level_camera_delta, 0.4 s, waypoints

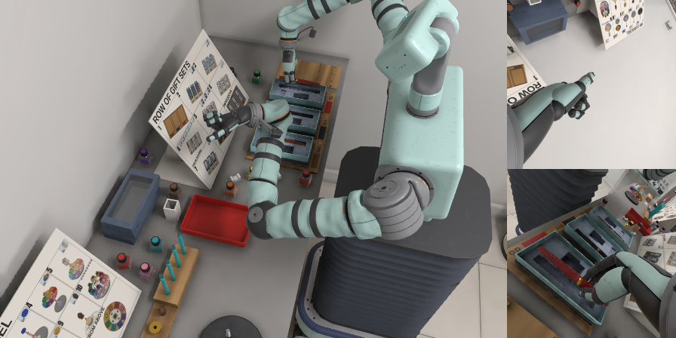R 130 1068 1213, 17 97 17, -23 21 -95, 9, tips 13 28 104, 20 50 105, 6 50 105. L -102 771 760, -45 -83 -32, 85 -51 12, 0, tips 54 -80 67, 19 -41 58, 4 -41 59. Base. Camera 1142, 0 79 61, 100 0 0

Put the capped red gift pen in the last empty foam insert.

R501503502502500507491t501515495i498492497m499493497 L500500500t500500500i500500500m500500500 B500500500
